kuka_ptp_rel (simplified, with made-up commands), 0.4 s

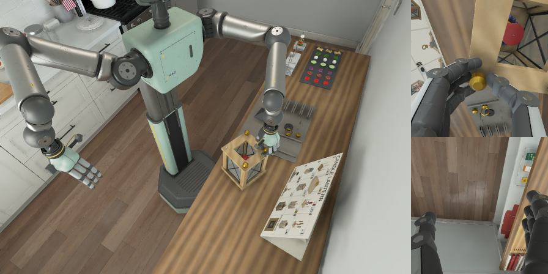R joints 41 138 -50 121 -72 30 67, 201 -593 423, 1 0 -100, 91 41 1, 126, tips 0 -75 145, 23 74 147, 0 74 147, -23 74 147. L joints 96 13 -111 79 -72 9 152, 578 64 221, 0 0 -100, -100 8 0, 19, tips 0 17 144, 23 -6 145, 0 -19 146, -23 -11 146. Torso joints 933. Base. Camera 864 -557 1188, -45 40 -80, 72 69 -6

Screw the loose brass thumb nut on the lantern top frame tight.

R: PTP_REL {A1 -0.12, A2 0.16, A3 0.39, A4 -0.10, A5 -0.22, A6 0.33, A7 -0.07}
L: PTP_REL {A1 5.05, A2 -0.81, A3 -7.74, A4 3.26, A5 6.58, A6 4.70, A7 -45.05}
L: GRIP(2.5)
L: SET_thumb({thumb_x 0.0, thumb_y -3.5, thumb_z -0.8})
L: SET_index({index_x 0.0, index_y 1.2, index_z 0.2})
L: SET_middle({middle_x 0.0, middle_y 2.2, middle_z -0.2})
L: SET_ring({ring_x 0.0, ring_y 1.0, ring_z -0.1})
SET_torso({t1 -2.4})
